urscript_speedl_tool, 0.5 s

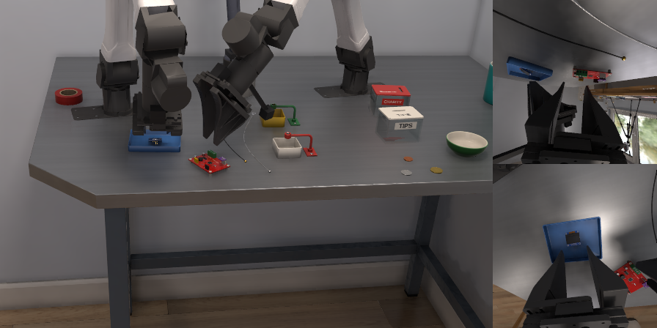R -152 570 1226, -6 97 24, 99 3 13, 41. L -36 566 1191, -59 69 -43, 56 -4 -83, 36. Camera 611, 2 46 89, 100 -5 0

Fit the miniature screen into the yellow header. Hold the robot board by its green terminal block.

speedl(in_tool([0.003, -0.004, 0.011, -0.01, 0.01, -0.03]), a=5) # right
rq_move(116) # right
speedl(in_tool([0.003, 0.001, 0.006, 0.00, 0.01, -0.02]), a=5) # left
rq_move(133) # left
